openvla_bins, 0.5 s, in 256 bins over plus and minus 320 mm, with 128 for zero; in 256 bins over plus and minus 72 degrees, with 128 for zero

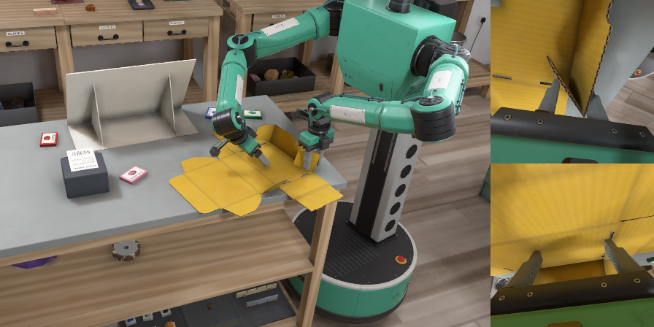R 36 -28 1748, 44 46 77, -60 -48 64, 100. L 217 -1 1708, -7 83 56, 80 -29 53, 38. Base. Camera 1823, 7 -83 -56

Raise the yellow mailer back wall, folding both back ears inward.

128 128 128 128 128 128 232 135 133 122 128 128 128 87 128 128 128
